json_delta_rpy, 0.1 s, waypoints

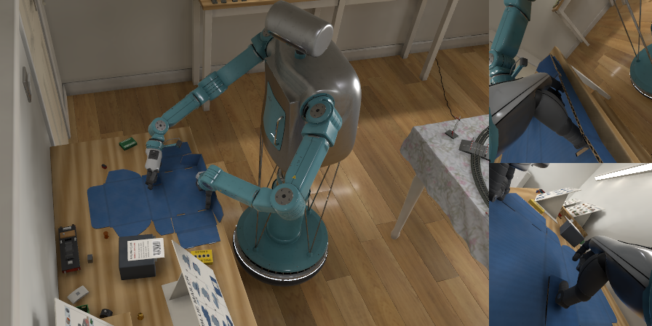R 613 69 24, 21 37 -91, 31 85 42, 33, tips 16 14 109, 15 80 110, 6 43 74. L 438 141 12, 10 2 -99, -3 100 1, 74, tips 16 13 122, 15 -108 123, 6 -44 74. Base. Camera 744 1349 1453, -25 -66 -71, -96 29 7

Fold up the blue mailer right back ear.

{"right": {"position": {"x": 1.9, "y": -0.6, "z": 0.0}, "rotation": {"roll": 0.1, "pitch": 0.1, "yaw": 0.0}, "grip": 0.37, "thumb": {"thumb_x": 1.0, "thumb_y": -3.0, "thumb_z": 4.0}, "index": {"index_x": 0.0, "index_y": 3.0, "index_z": 4.0}, "middle": {"middle_x": 0.0, "middle_y": 0.0, "middle_z": 0.1}}, "left": {"position": {"x": -1.9, "y": 0.6, "z": -14.0}, "rotation": {"roll": 0.1, "pitch": 1.0, "yaw": 0.2}, "grip": 0.61, "thumb": {"thumb_x": 0.0, "thumb_y": -14.0, "thumb_z": 5.0}, "index": {"index_x": 0.0, "index_y": 2.0, "index_z": 1.0}, "middle": {"middle_x": 0.0, "middle_y": -0.2, "middle_z": 0.1}}, "base": {"forward": -0.2, "left": -0.1, "turn_left": 0.0}}
